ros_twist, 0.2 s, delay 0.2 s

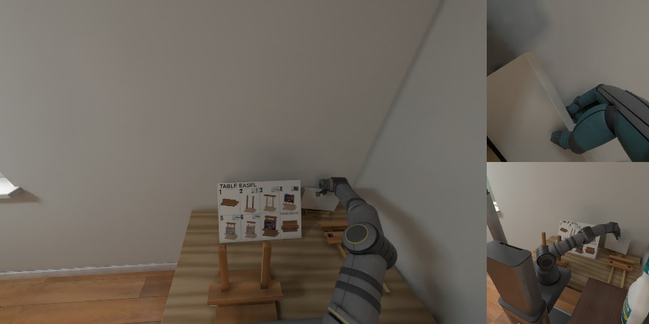R 668 -318 173, 15 -26 -95, 98 -7 18, 13, tips 13 26 104, 18 52 105, 4 51 105. Base. Camera 30 153 782, 84 -5 -53, -5 -100 0

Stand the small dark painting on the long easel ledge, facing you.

twist: {linear: {x: -0.126, y: 0.018, z: 0.123}, angular: {x: -0.13, y: 0.10, z: 0.58}}
gripper: {position: 0.000}
thumb: {thumb_x: 0.000, thumb_y: 0.000, thumb_z: 0.000}
index: {index_x: 0.000, index_y: 0.000, index_z: 0.000}
middle: {middle_x: 0.000, middle_y: 0.000, middle_z: 0.000}
cmd_vel: {linear: {x: 0.000, y: 0.000}, angular: {z: 0.00}}
